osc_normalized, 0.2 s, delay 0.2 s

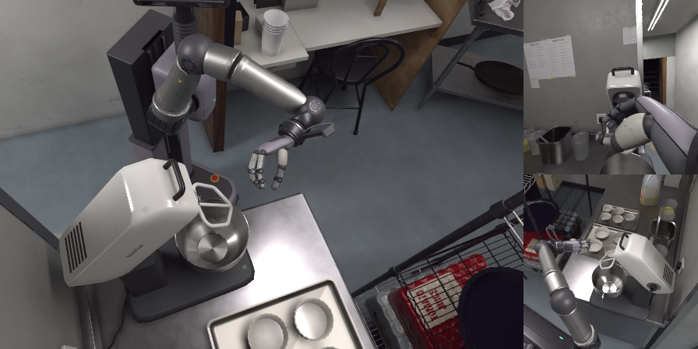R 446 -337 1346, 32 -82 -48, -82 -50 30, 15, tips 13 25 105, 18 53 106, 3 53 106, -11 53 102. Camera 508 -707 2035, -11 49 -87, 91 40 12

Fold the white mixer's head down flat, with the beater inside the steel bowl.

[-0.106, -0.120, 0.234, 0.034, 0.027, -0.031, 0.71, -0.006, -0.042, 0.018, 0.000, 0.033, 0.005, 0.000, 0.007, 0.005, 0.000, 0.000, 0.000]
